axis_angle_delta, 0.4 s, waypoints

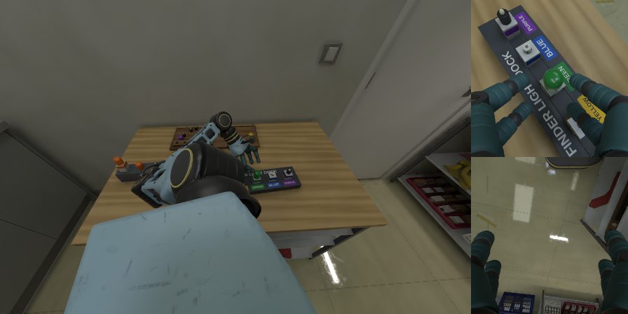R 411 -181 273, 0 0 -100, 0 100 0, 112, tips 19 -66 131, 19 66 131, -19 66 131, -19 -66 131. L 253 463 110, 45 -45 -77, -68 -73 2, 41, tips 19 28 131, 19 -28 131, -19 -28 131, -19 28 131. Base. Head 74 47. Camera 73 77 618, 18 65 -73, 96 -27 0

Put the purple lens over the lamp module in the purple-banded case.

right position: 0.0 0.0 0.0; rotation: 0.17 -0.99 -0.01 0.1
left position: -7.7 10.7 0.8; rotation: 0.00 0.13 0.99 31.0; gripper: 4.0; thumb: 0.0 0.0 0.0; index: 0.0 0.0 0.0; middle: 0.0 0.0 0.0; ring: 0.0 0.0 0.0
base: 0.0 0.0 0.0
head: -0.1 0.0
